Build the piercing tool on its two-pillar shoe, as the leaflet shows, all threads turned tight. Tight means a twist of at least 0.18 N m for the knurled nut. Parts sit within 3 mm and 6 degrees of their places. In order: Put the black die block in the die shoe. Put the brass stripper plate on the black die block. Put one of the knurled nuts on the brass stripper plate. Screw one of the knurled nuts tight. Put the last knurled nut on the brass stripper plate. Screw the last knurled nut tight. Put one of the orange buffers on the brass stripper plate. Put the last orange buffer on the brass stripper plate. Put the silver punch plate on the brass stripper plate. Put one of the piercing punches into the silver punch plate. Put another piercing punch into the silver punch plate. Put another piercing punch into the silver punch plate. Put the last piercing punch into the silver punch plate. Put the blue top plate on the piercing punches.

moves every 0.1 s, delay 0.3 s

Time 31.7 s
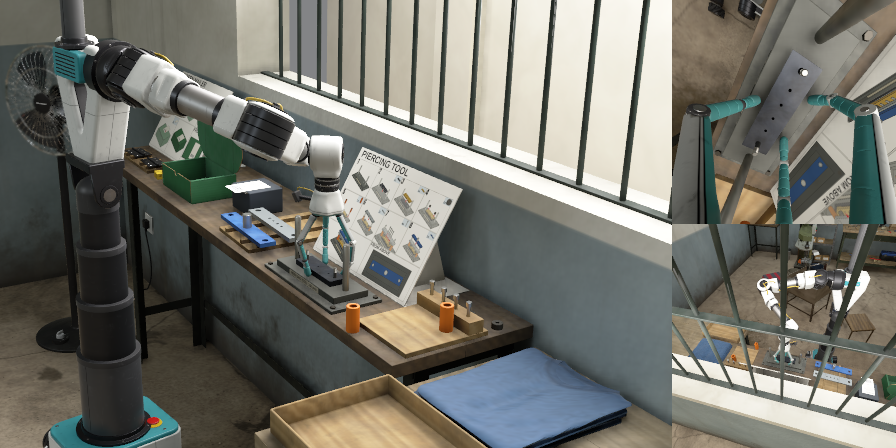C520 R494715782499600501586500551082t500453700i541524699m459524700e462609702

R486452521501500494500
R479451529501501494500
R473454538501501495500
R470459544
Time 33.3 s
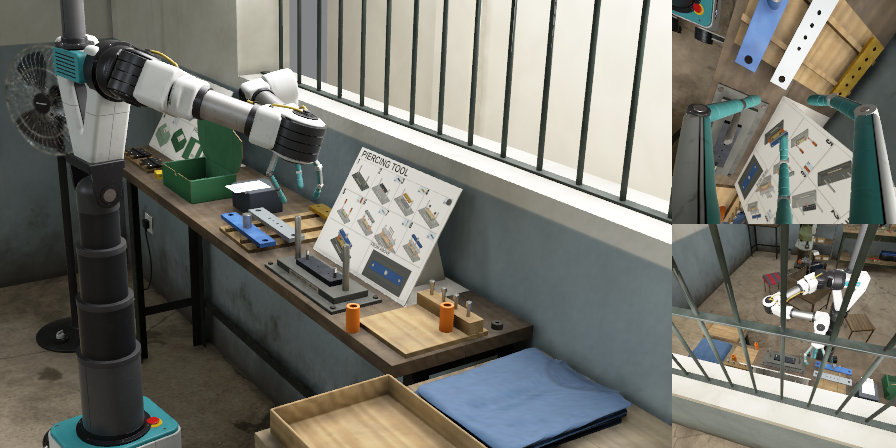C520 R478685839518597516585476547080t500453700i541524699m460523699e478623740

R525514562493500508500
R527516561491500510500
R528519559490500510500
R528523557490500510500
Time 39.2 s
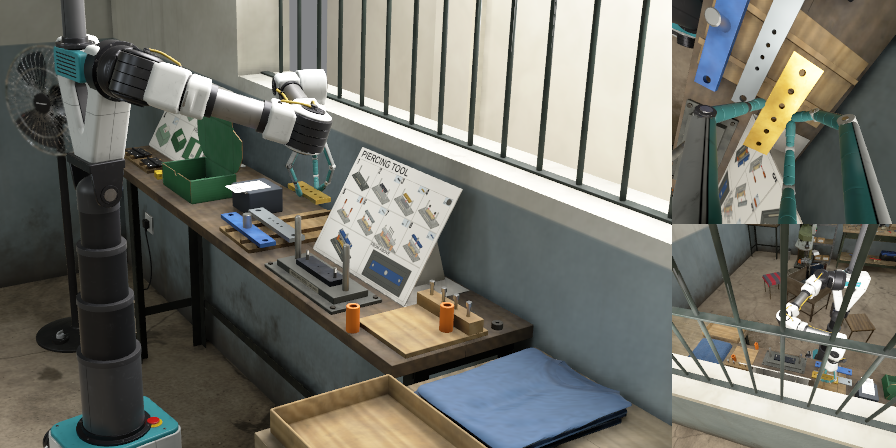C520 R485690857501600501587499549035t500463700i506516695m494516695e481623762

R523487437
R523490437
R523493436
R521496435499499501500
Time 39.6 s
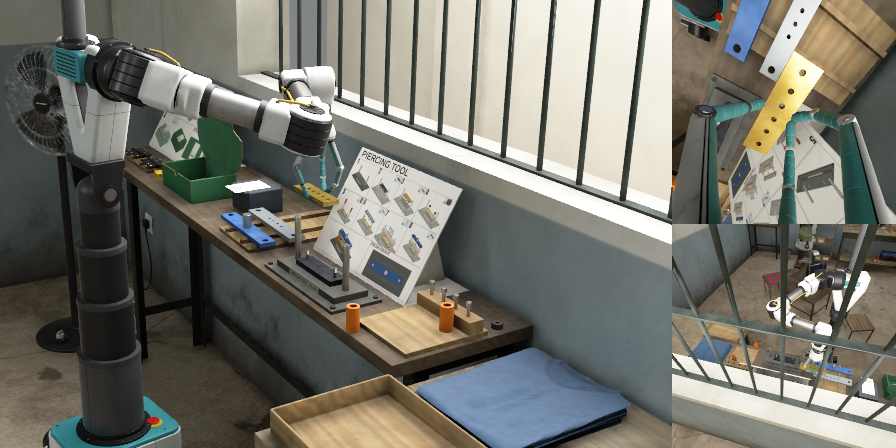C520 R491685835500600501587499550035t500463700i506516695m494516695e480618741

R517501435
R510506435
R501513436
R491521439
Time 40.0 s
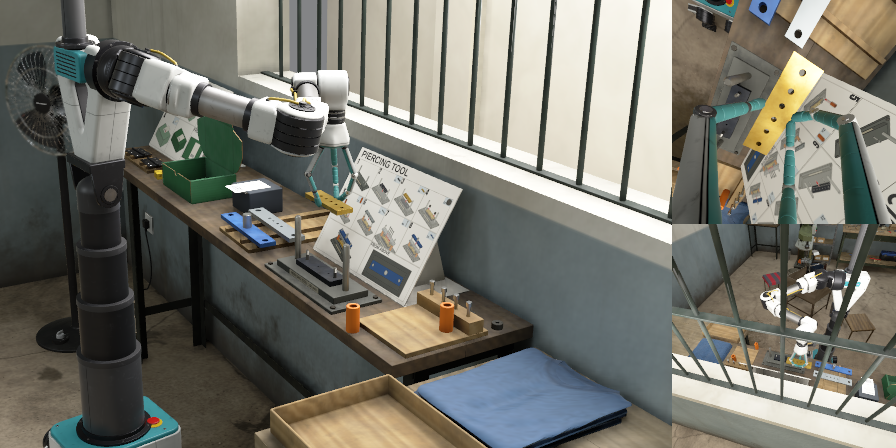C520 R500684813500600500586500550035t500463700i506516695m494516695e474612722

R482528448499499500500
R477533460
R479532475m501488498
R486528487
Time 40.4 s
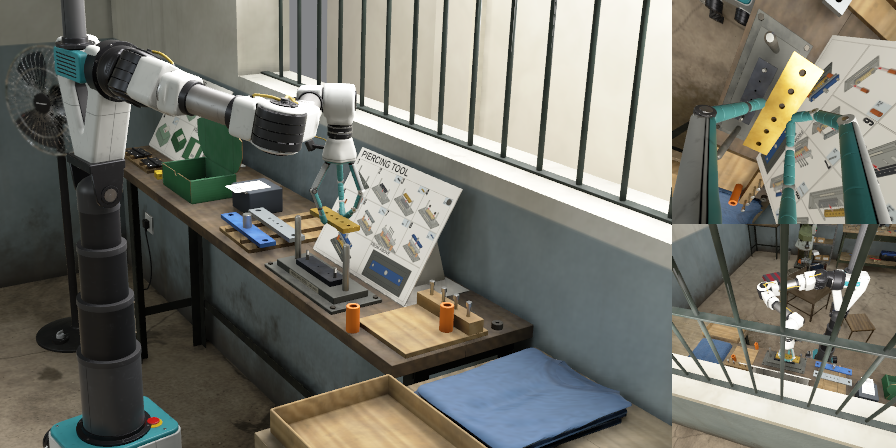C520 R500690791500600500586500551035t500463700i506516695m494516695e464607705

R493519496
R497509499
hold
R498497500
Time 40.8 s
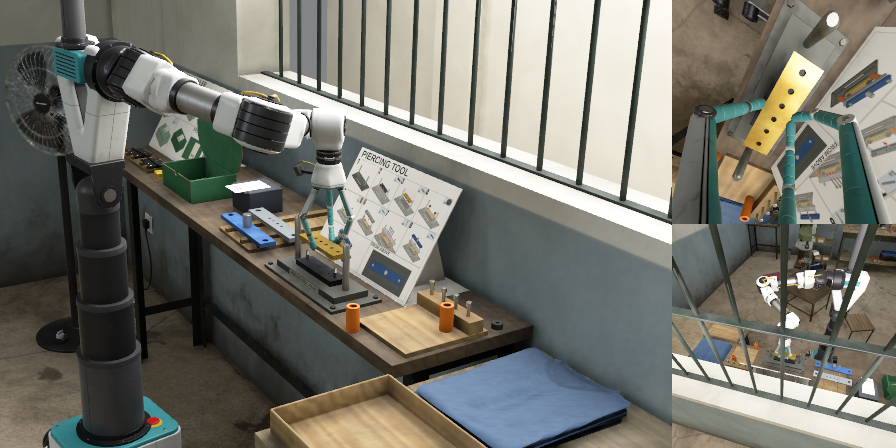C520 R494701782500600500586501551035t500463700i506516695m494516695e461606701

hold
hold
hold
hold
hold
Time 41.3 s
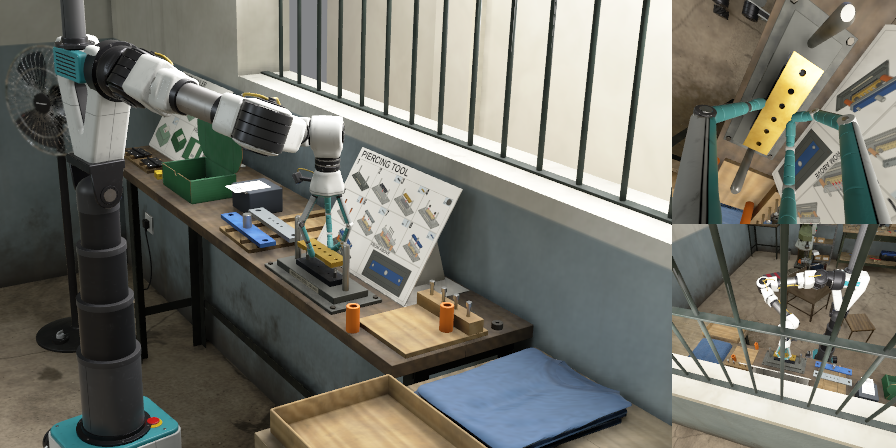C520 R494704782500600499586501551035t500463700i506516695m494516695e461606701

hold
R499496501
Rt500522496i499489498m502489498
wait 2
Rt500520496i500490499m501489498
R497498500t500519496i501490499m500490498
R497499500i502491499m499491499
R497501500499500501500t500518496m498491499
R497502500i501491499
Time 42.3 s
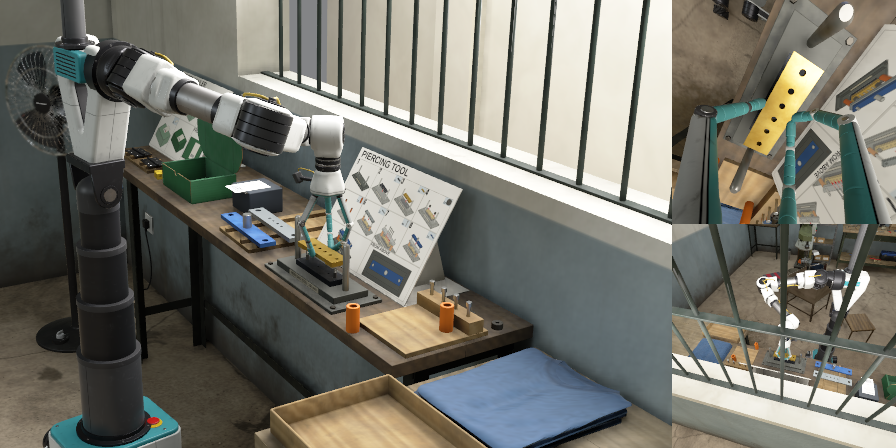C520 R494703782500600499586501551035t500463700i506516695m494516695e461606701

R497502500
R498502500m500490499
R498502500
R498503500
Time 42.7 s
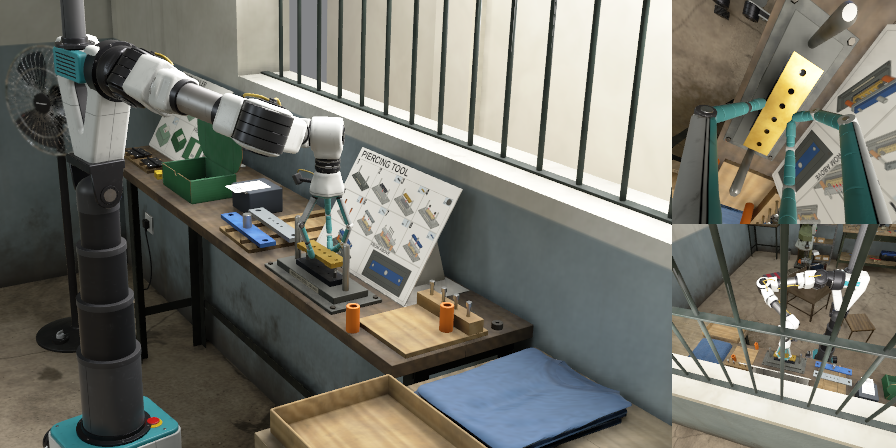C520 R494705782499600499586502551035t500463700i507517695m494516695e461607701

R498504500t500519497i500491499
R498496500t500520496i499490498m501490498
hold
hold
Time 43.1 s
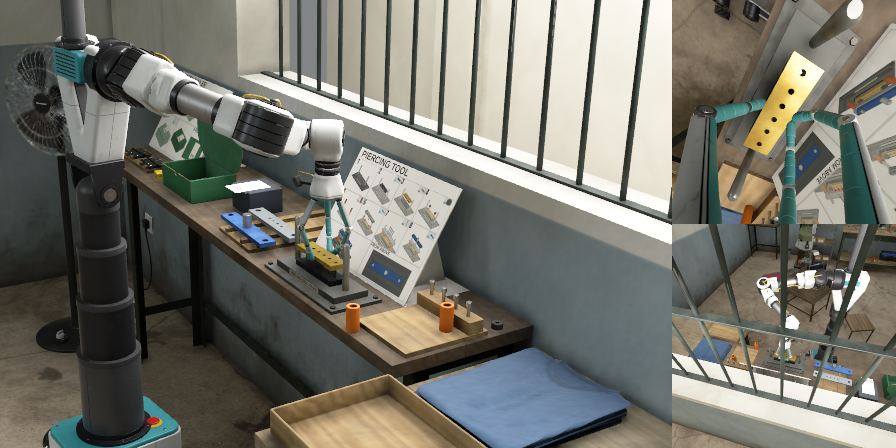C520 R494706782499600499586502551035t500463700i507517695m494516695e461607702

hold
hold
hold
R499491500
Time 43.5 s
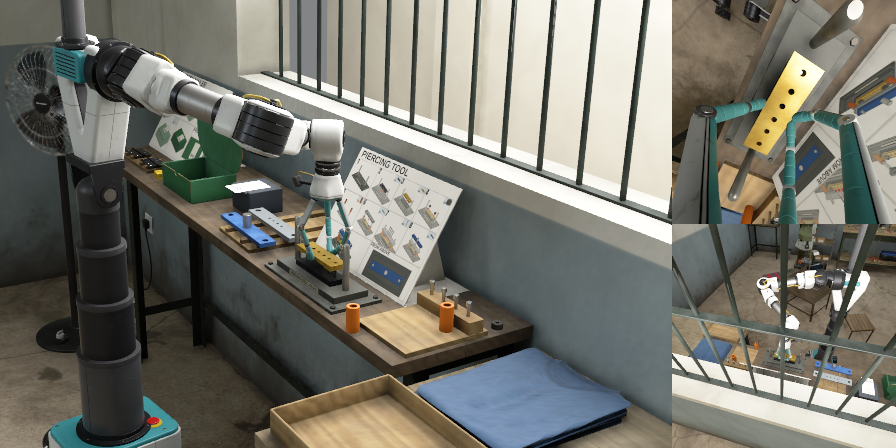C520 R494706782499600499586502551035t500463700i506517695m494517695e461607701

R499487500
R499487501
hold
hold
hold
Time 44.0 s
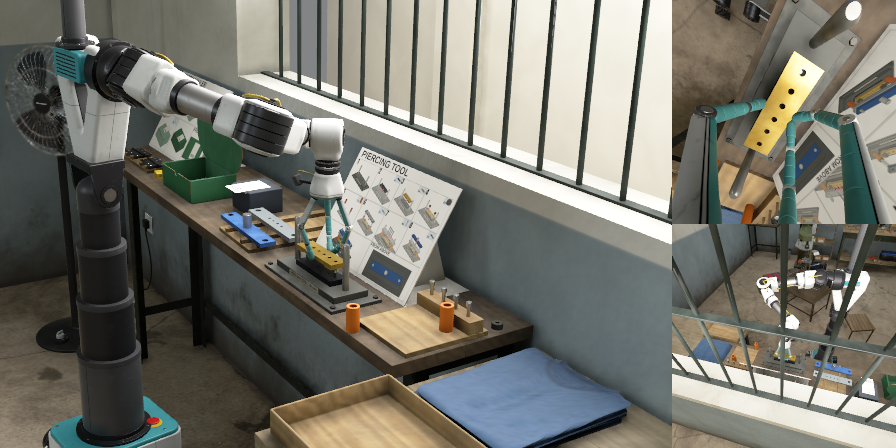C520 R494704782499600499586502551035t500463700i506517695m494517695e461607701

hold
Ri499491499
hold
hold
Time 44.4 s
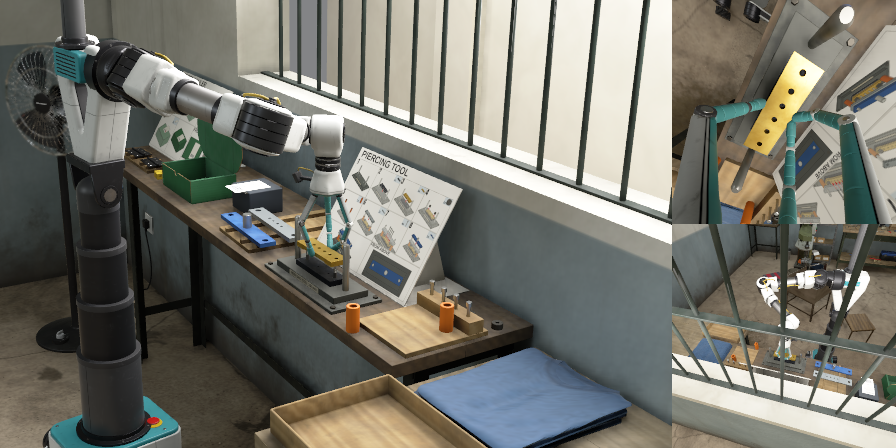C520 R494703782499600499586502551035t500463700i506517695m494517695e461607701

R498497500t500518497m501491499
R497499499500500501500
R497501499
R497502499t500516497i501492499m499491499
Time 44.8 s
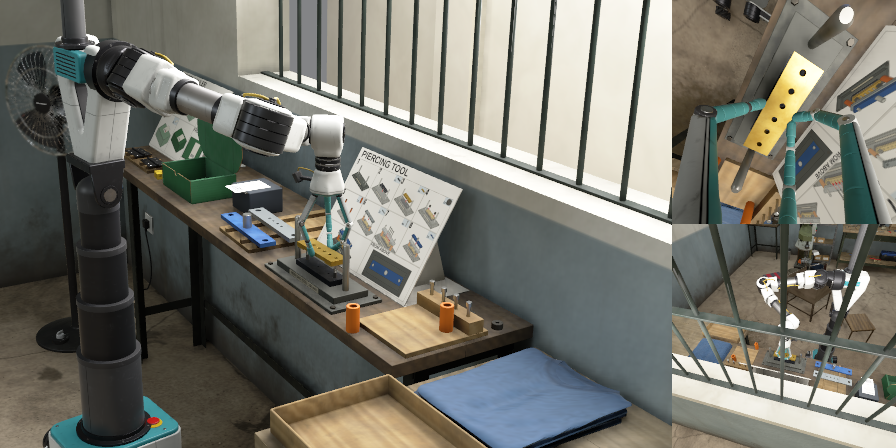C520 R494703782499600499586502551035t500463700i506517695m494517695e461607701

R497503499t500515497i504494500m496493500
R498503500t500513498i505494501m495493501
R498503500i504494500m496493500
R498498500t500507500i515498504m484497504
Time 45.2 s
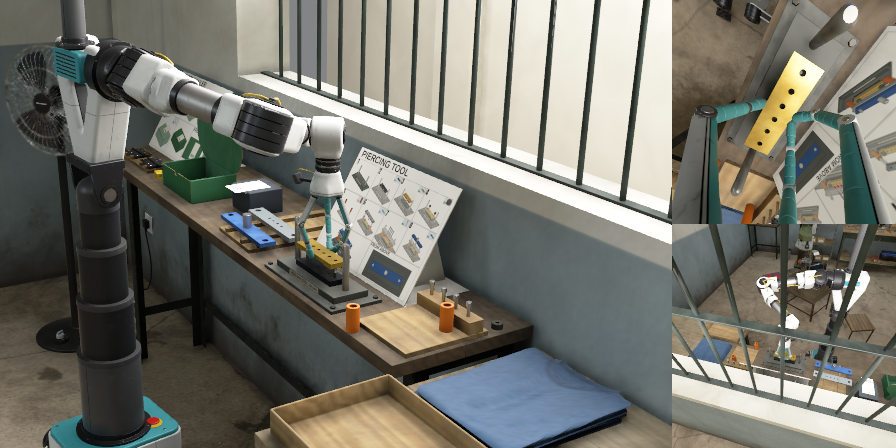C520 R493705782498600499586502551036t500463700i507517695m494517695e461607701

Rm486503504
Ri510502503
hold
hold
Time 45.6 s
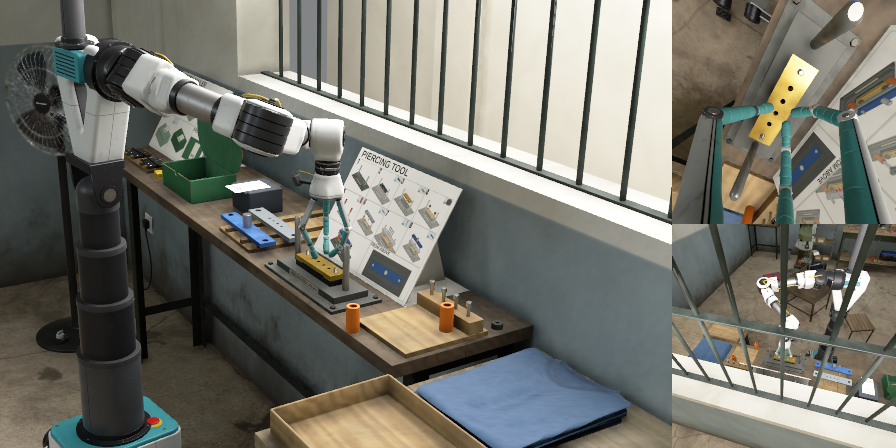C520 R493705782498600499586502551035t500473699i519513698m481512698e461607701

hold
hold
Rt500494500i506503500m495503500
Rt500488500i510506500m490506500
Rt500487500i512507500m488507500
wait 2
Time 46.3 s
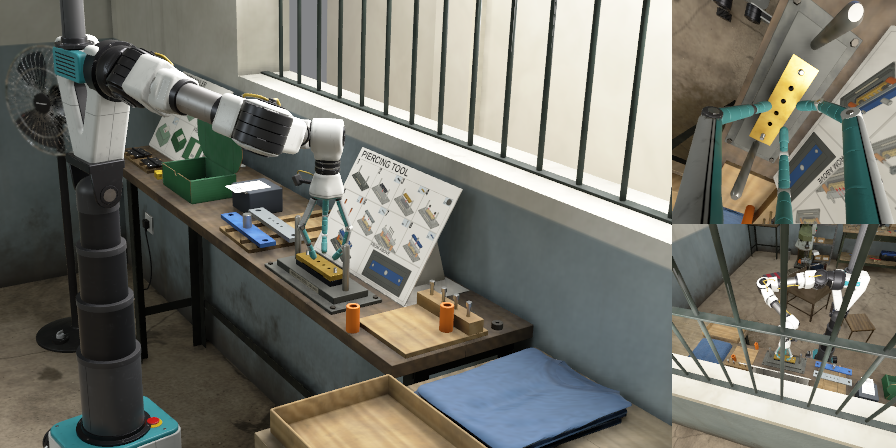C520 R493705782498600499586503551050t500468700i527516700m473516700e461607701

hold
hold
hold
hold
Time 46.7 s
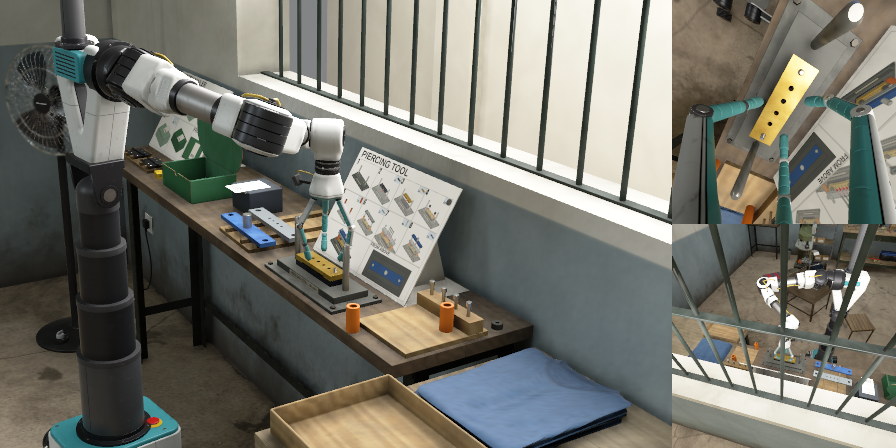C520 R493705782498600499586503551072t500458700i537521700m463521700e461607701

Rm501500500
hold
R499496501
R499486501
R499473501
R499457500
R498447500
R498446500
R498454500
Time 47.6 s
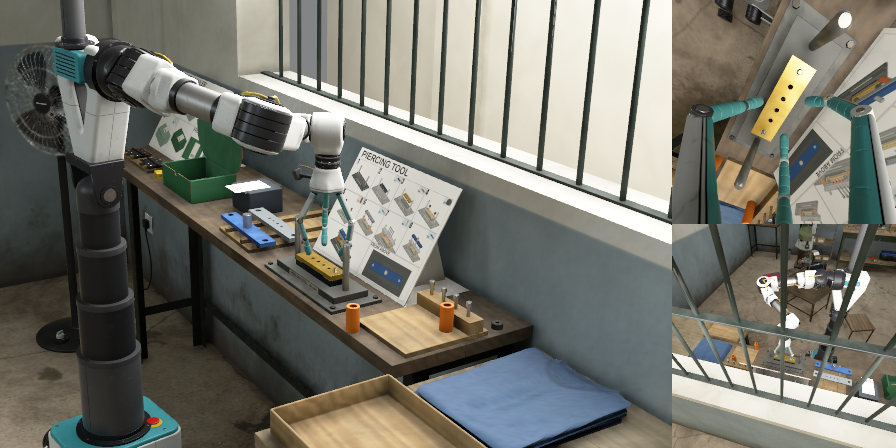C520 R493698782498600499586502551072t500458700i537521700m463521700e460605700

R499470500
hold
hold
hold
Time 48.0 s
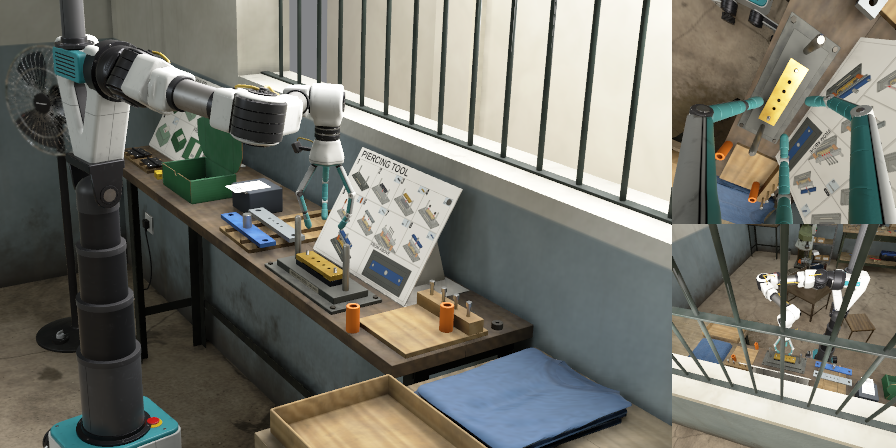C520 R493683782498600499586502551072t500458700i537521700m463521700e459601698

hold
B499496500
B497488500
B494477501
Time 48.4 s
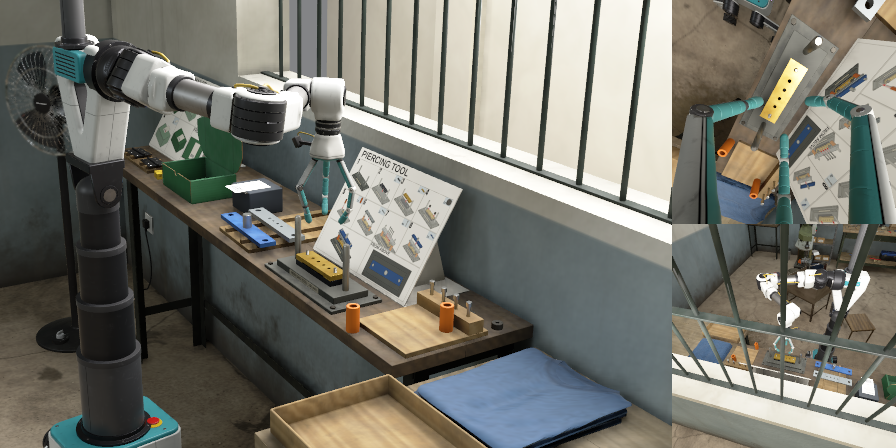C520 R493682782498600499586503551072t500458700i537521700m463521700e459601698

B491466501
B488456501
B486449501
B484445501
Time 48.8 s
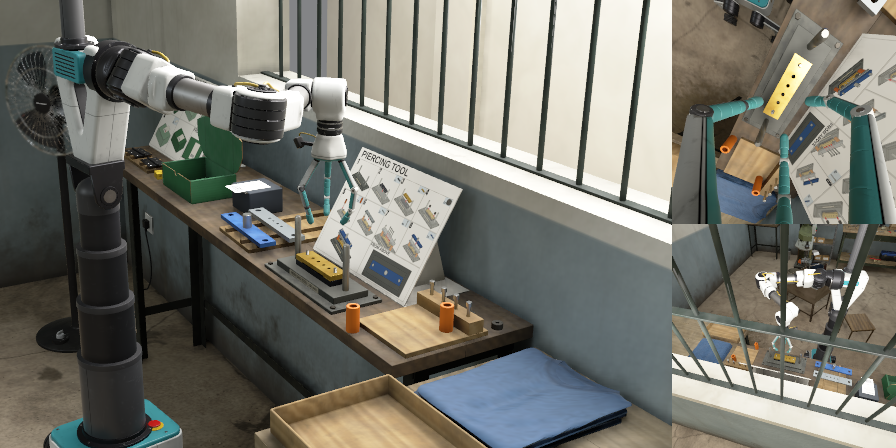C520 R496681775498600498586503551072t500458700i537521700m463521700e462601690

B484443501
B484442501
B484444501
B485447501
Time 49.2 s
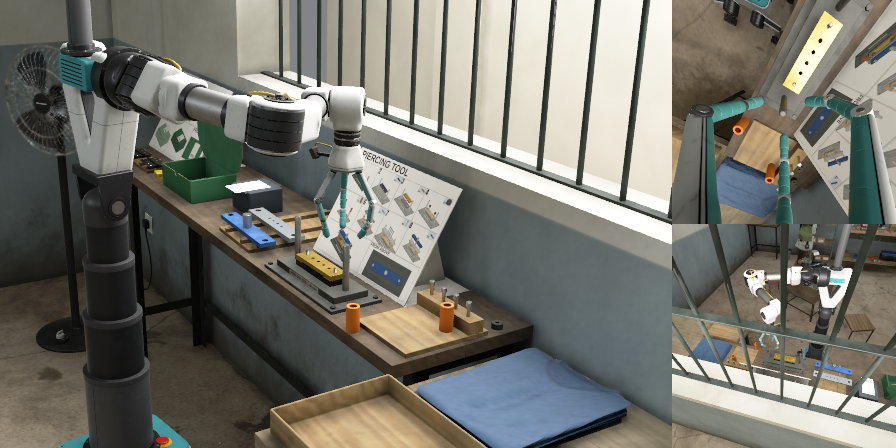C520 R507682752498600499586503552072t500458700i537521700m463521700e472601668

R496497503 B487453501
B489461501
B491470500
B494480500
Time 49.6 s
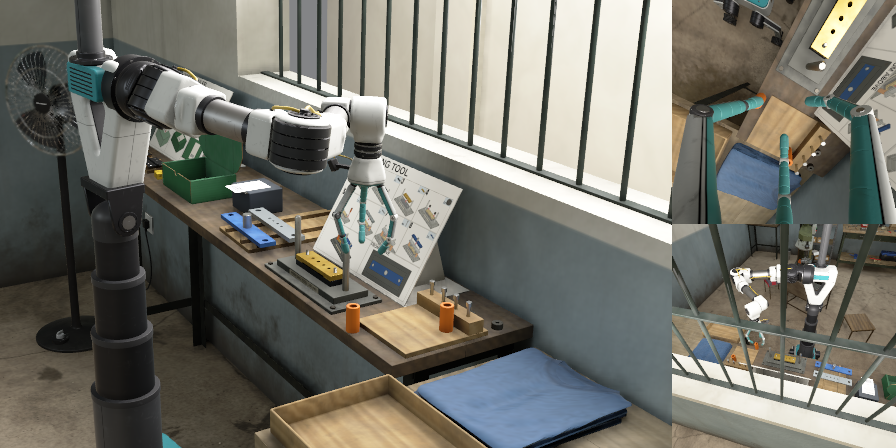C520 R516682730498600499585503552072t500458700i537521700m463521700e483601647

B498491500
hold
hold
hold
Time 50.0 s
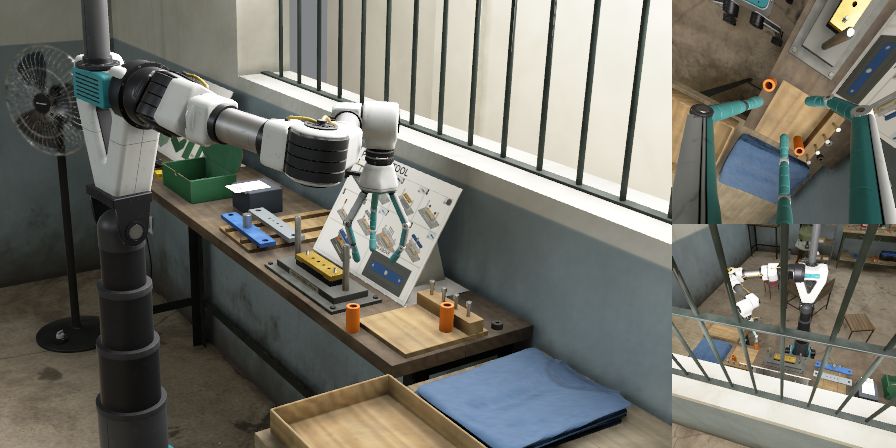C520 R520682722498600499585502552072t500458700i537521700m463521700e487601639

hold
hold
hold
hold
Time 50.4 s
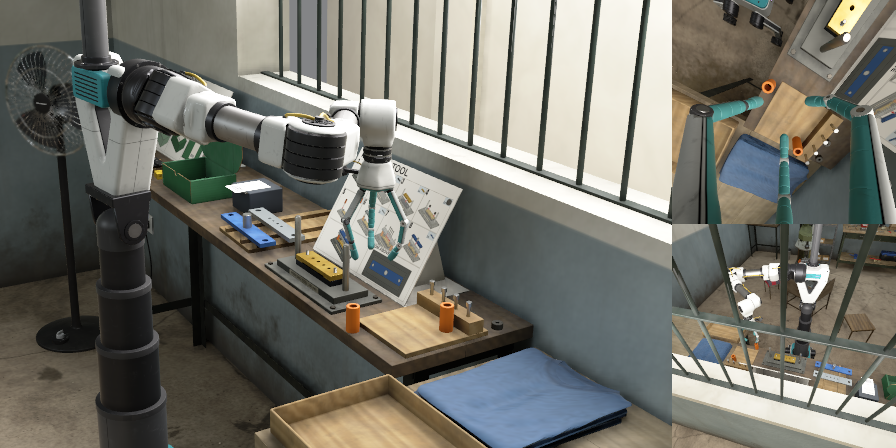C520 R519681723498600499585502552072t500458700i537521700m463521700e487601639

hold
hold
R504489500500501499500t500503500i498499500m502498500
R511480500500502498500t500505500i493496500m504497500
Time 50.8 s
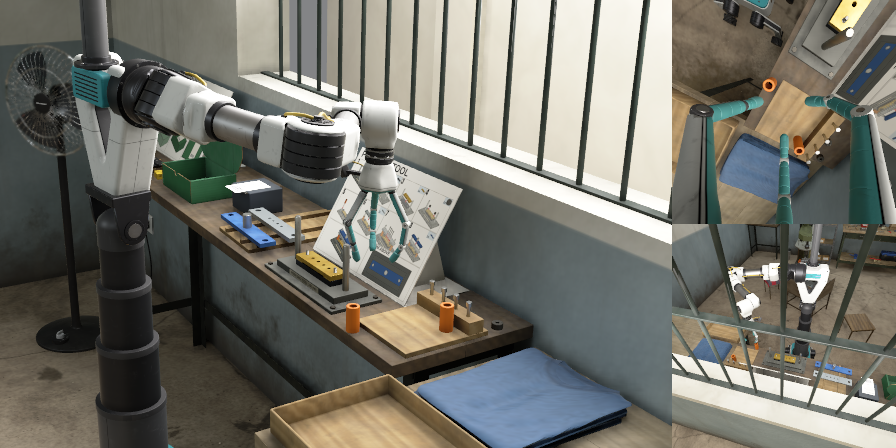C520 R520682722498600499585503552072t500458700i537521700m463521700e486601639

R523474500501506494500t500505500i495497500m504497500
R532475500502509490500t500505500i495497500m505497500
R538482500504513486500t500505500i496498500m505497500
R538489500505514484500t500506499i493496499m507496499
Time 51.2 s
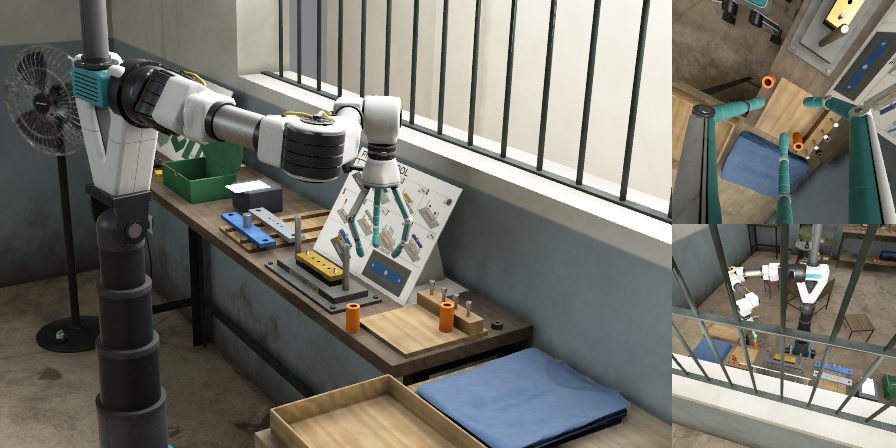C520 R524677722500600499587500550063t500462700i532519700m467519700e487600639

R535497500505515483500t500518496i478487494m522488494
R533503500505514484500t500501500i500499500m500501500
R536510500505515487500t500495501i506504501m494504501
R541515500506517491500
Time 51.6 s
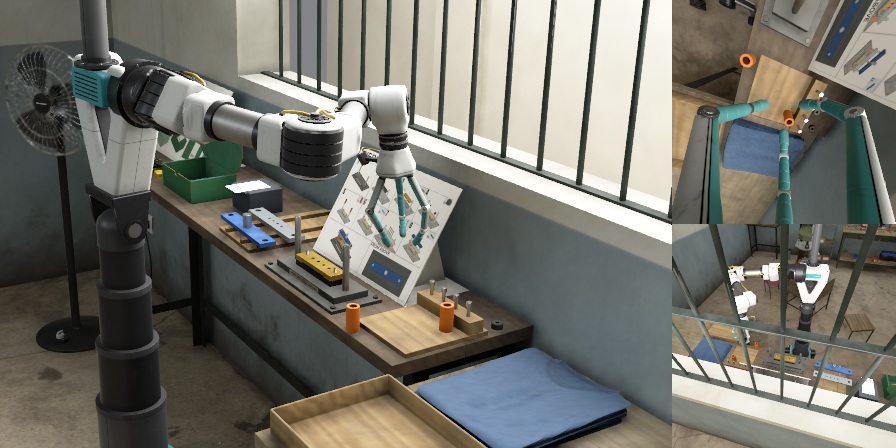C520 R538673722517599503592483535039t500473698i522513698m478513698e486599638

R547522501506520495500
R550529501507522497500
R553534501506523500500
R553537500506522503500
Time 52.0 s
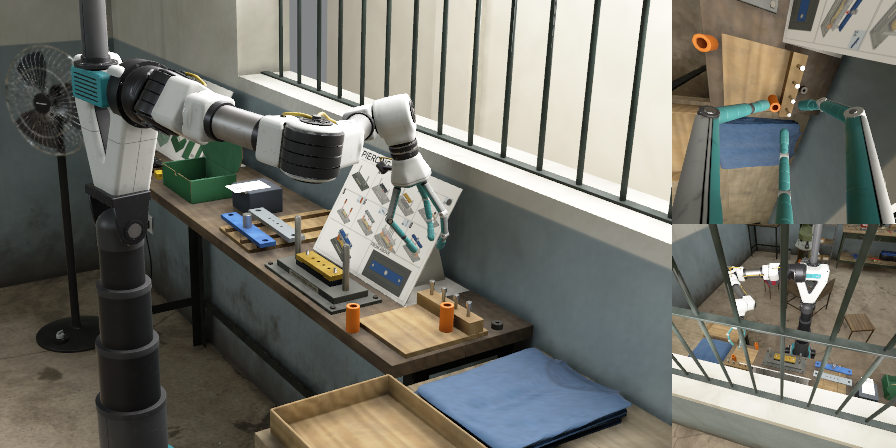C520 R553677722529596504595471515051t500468699i527516699m472516699e487602640

R551538500504521508500
R549539500503519511500e525526546
R546538501501517514500e527527557
R543538500500515516500
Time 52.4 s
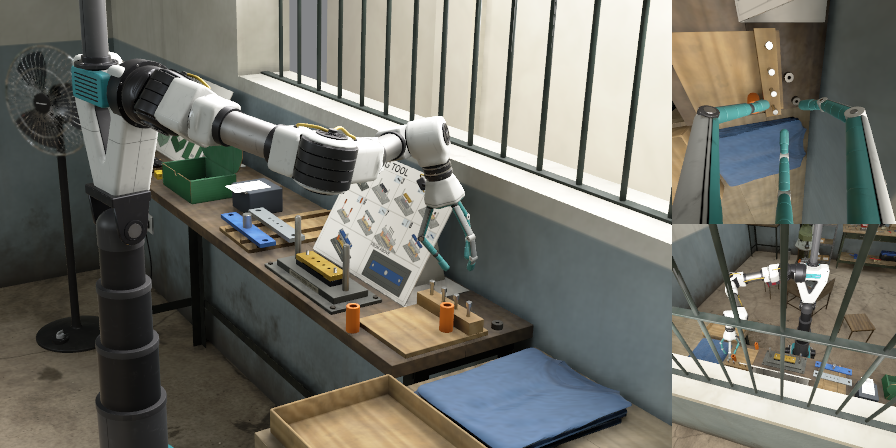C520 R571690722526597503596475488051t500468699i527516699m472516699e494611649

R536540501499511515500
R528542501499507513500
R516539501499504508500
R507531500
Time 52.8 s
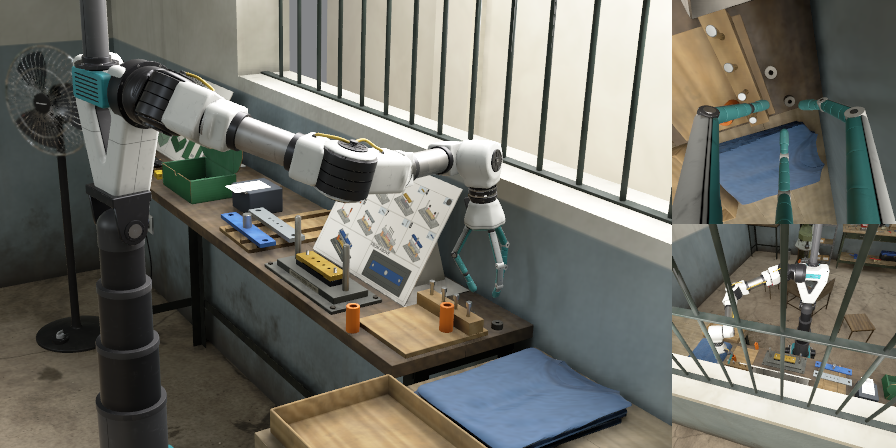C520 R586704722507600501595493470051t500468699i527516699m472516699e503620670

R500519499
hold
hold
hold
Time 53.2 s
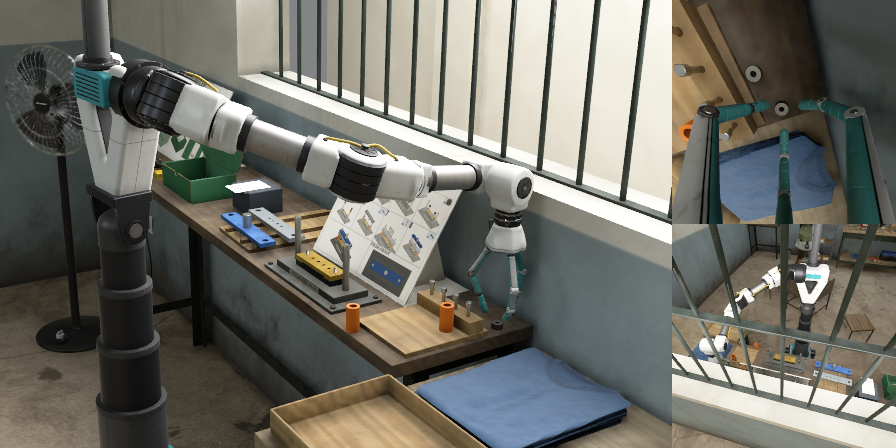C520 R590716722500600500594500467051t500468699i527516699m472516699e506625685

R498498500500500500500
hold
hold
hold
R497503501t500504500i497498500m503498500
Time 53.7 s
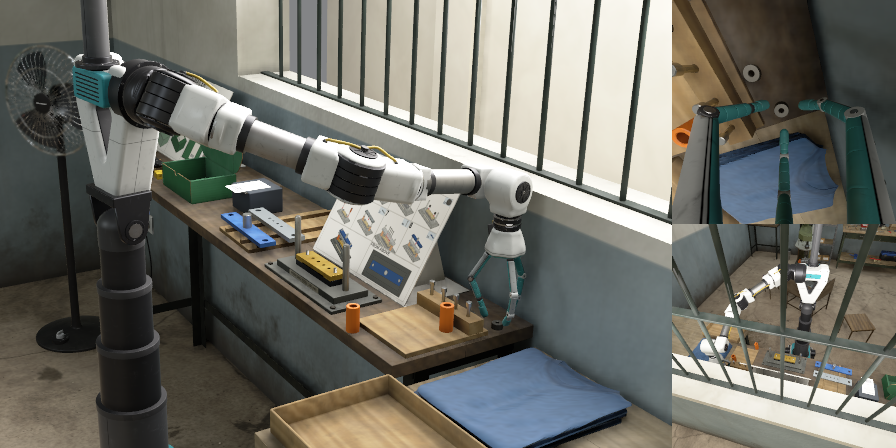C520 R590717722500600500594500467051t500468699i527516699m472516699e506625685

R496509500
R496512500t500504500i497498500m503498500
R496511500t500499500i501500500m499500500
R497507500t500510498i488493497m512493497
Rt500502500i499499500m501499500
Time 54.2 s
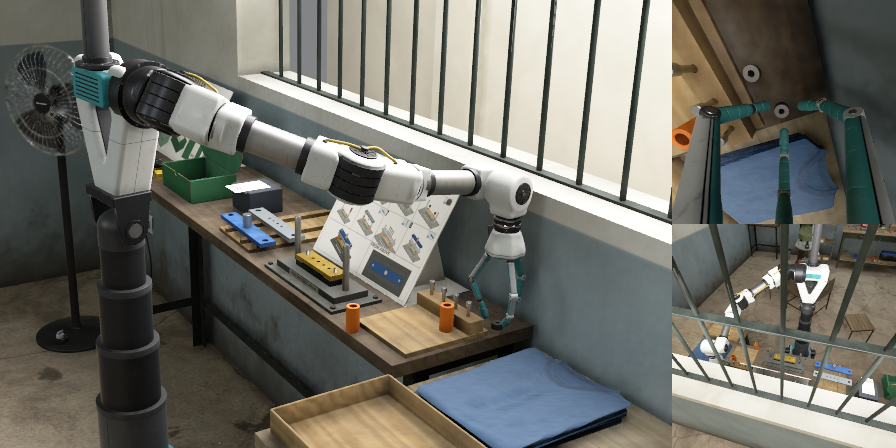C520 R589719722500600500594500467045t500471699i525515699m475515699e505627686

Rt500508498i491495498m509495498
Rt500496501i504502502m496502502
Rt500497501
Ri505503502
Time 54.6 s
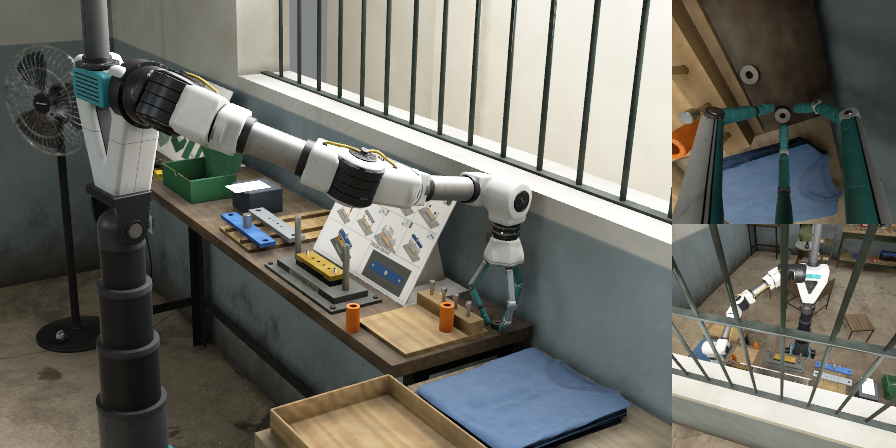C520 R589722722500600500594500467033t500477699i519511698m480511698e505628687

Rt500505501i496498501m504498501
Rt500511500i490494500m510494500
Rt500512500i489494500m511494500
Rt500504499i496497499m504498499
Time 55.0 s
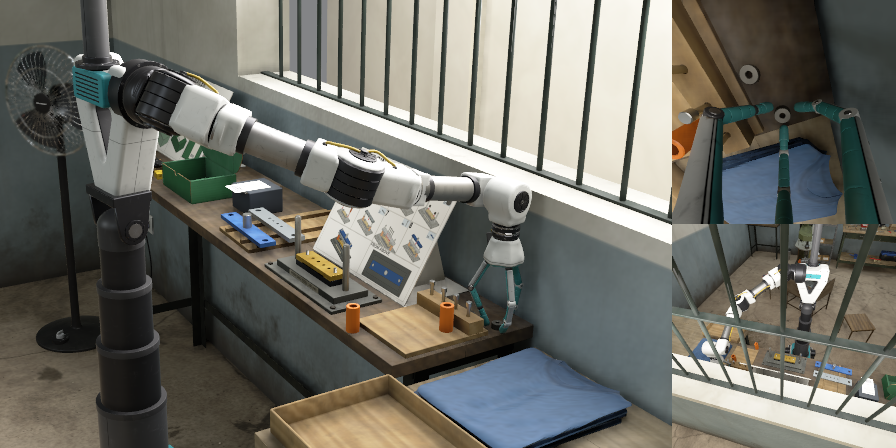C520 R589722722500600500594500467038t500474699i522513700m478513699e505628687

Rt500507497i491495496m509495496
Rt500511495i486492493m515491493
Ri485492494
Rm515491494
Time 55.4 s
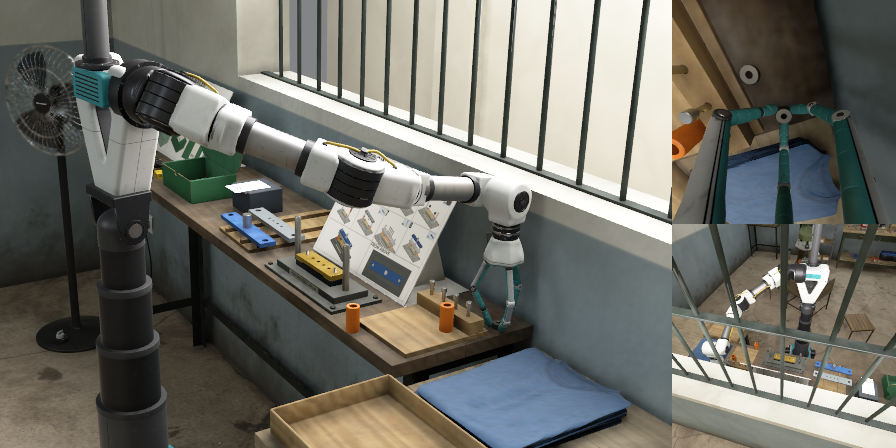C520 R589722722500600500594500467022t500482700i515509700m485509700e505628687

Rt500511497i485491494
hold
R497493500m516490494
R497485500t500512496m516490493
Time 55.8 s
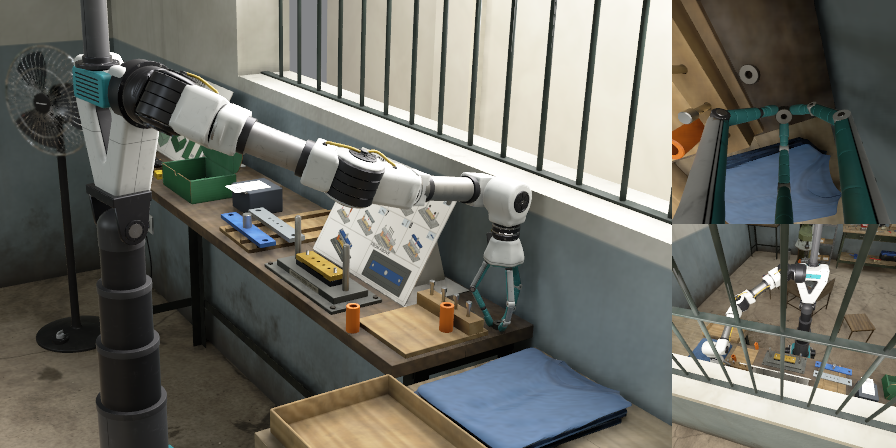C520 R589722722500600500594500467020t500484698i514508699m486509699e505628687

R494473501i484491493m517490493
R489462502t500513496i483491493
R479455505500499500500i483490493e498481471
R466453509500498500500m518489493
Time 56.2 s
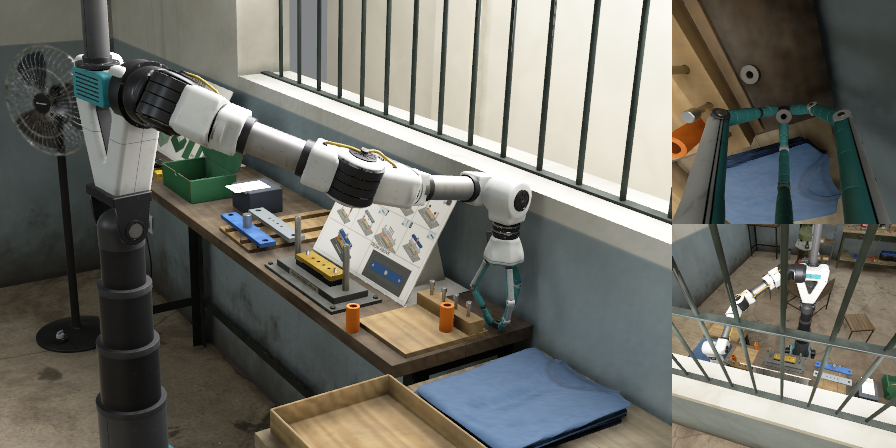C520 R589720722500600500594500467020t500483699i514508699m486508699e505626685

R453457513500495500500i482490493
R444464518500493500500t500515495i481489492m519488492
R440472521500490501500m520488492
R438479525500488501500
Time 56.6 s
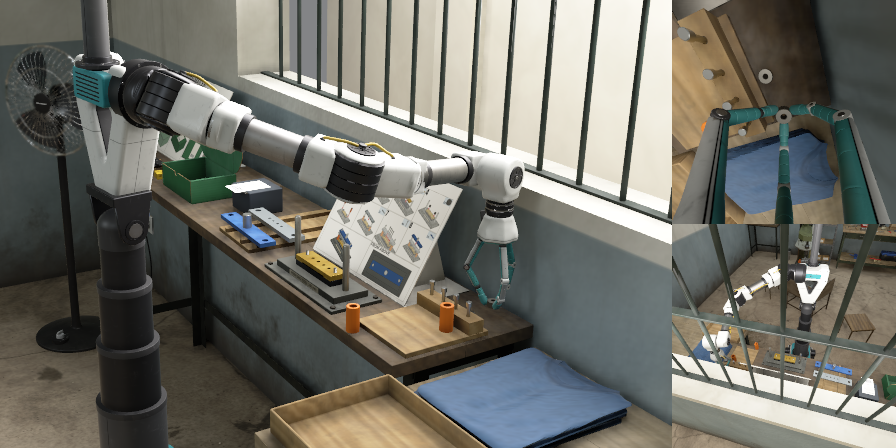C520 R582706724501600500595499468020t500484699i514508699m486508699e503620672

R438485529500485502500
R440490534500482501500
R443493539500479501500e501500502
R448496542500478501500
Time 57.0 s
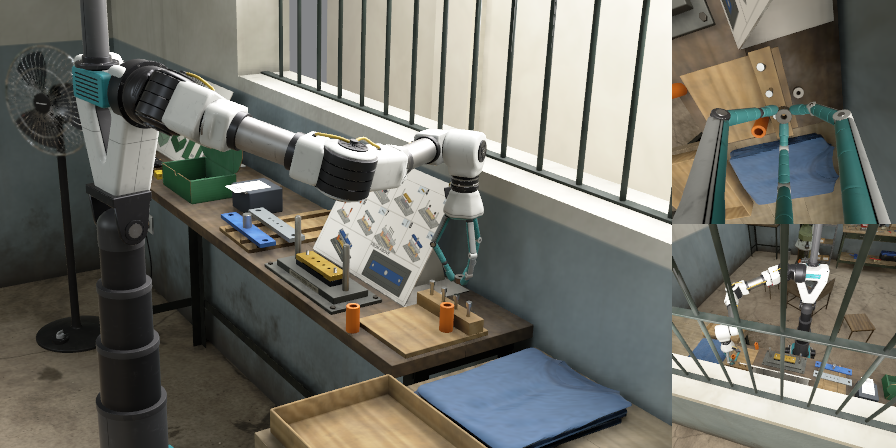C520 R563697731501600500598499480020t500484698i514508699m486508699e500616662

R451495546500477501500
R453495548500477501500
R452493550500479501500
R452492549500481501500
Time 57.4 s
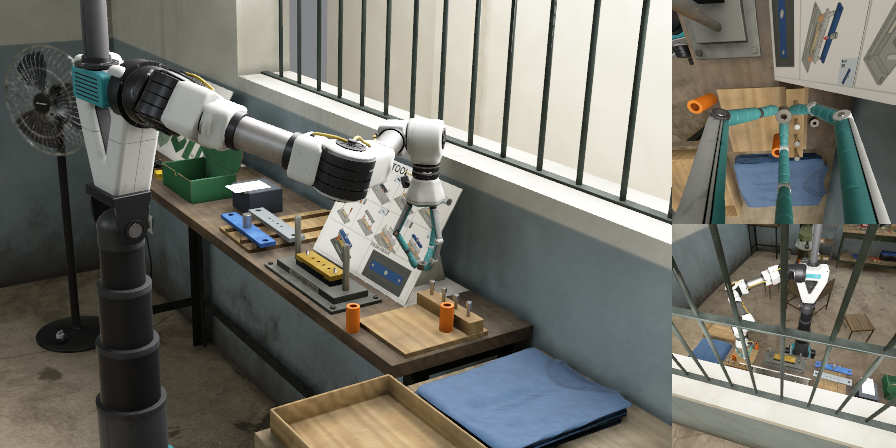C520 R544695744501600500600499504020t500484698i514508699m486508699e501617664

R450491548501483501500
R449491546501485501500e508507532
R447491544500487500500
R446491543500488500500
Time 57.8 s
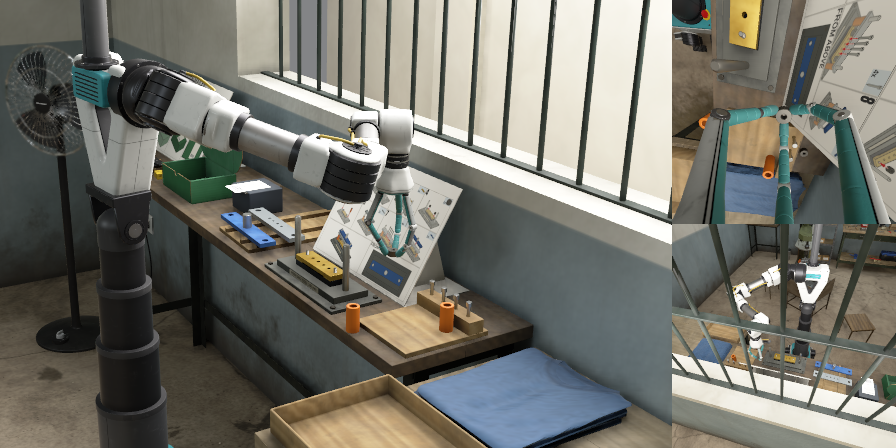C520 R528693761500600500596500528020t500484698i514508699m486508699e504622674

R445493541500490500500
R444495540500491501500
R443500538500493500500
R443506537500494500500
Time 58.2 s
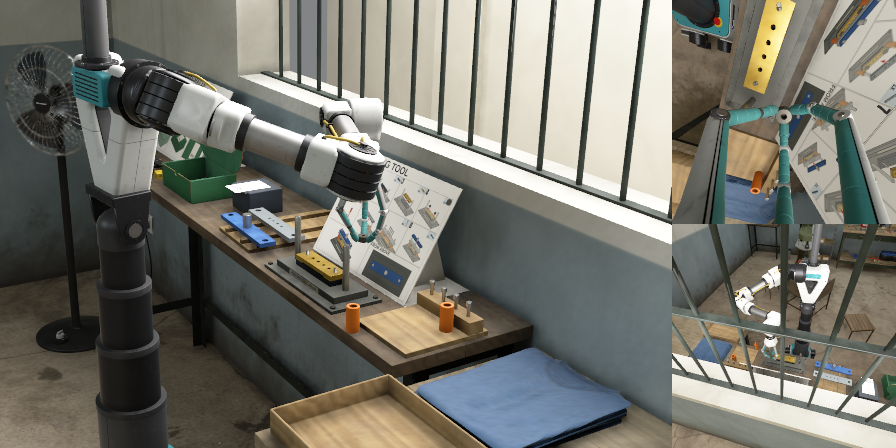C520 R511690776500600500590500543020t500484698i514508699m486508699e506625687

R448515532501496500500
R457524525
R470529516e493516516
R484528508
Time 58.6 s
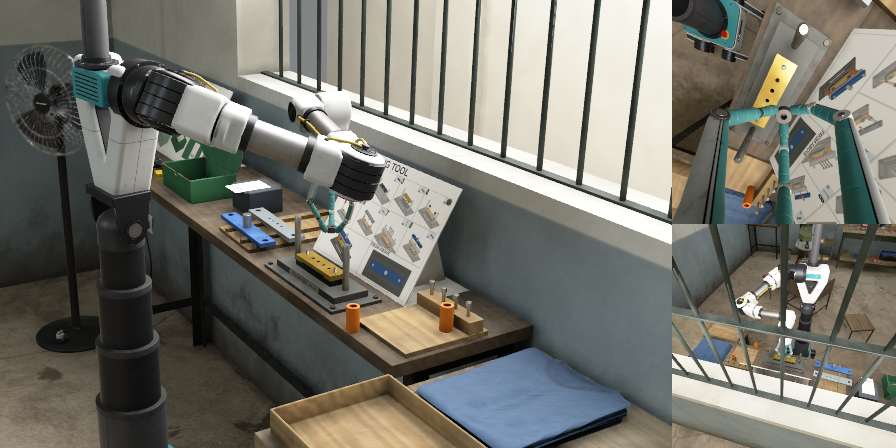C520 R492691790500600500587500550020t500484698i514508699m486508699e506630702

R493520503
R497511500
R498504500
R499500500
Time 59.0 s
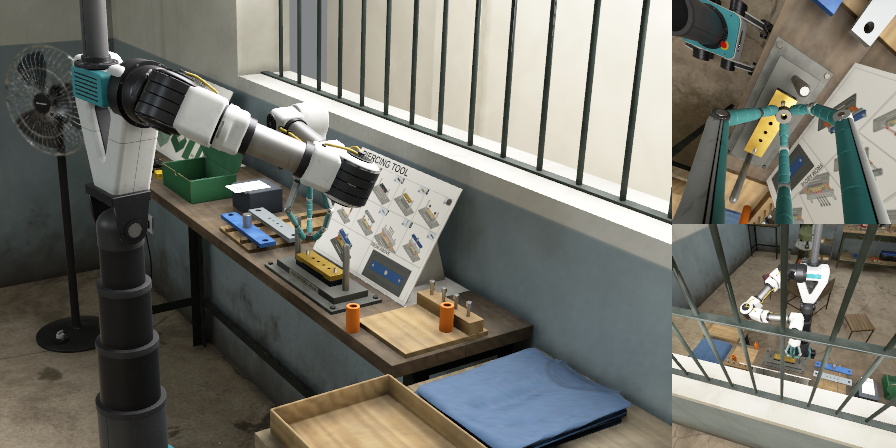C520 R483701795500600500586500551020t500484698i514508699m486508699e504636706

hold
hold
hold
hold
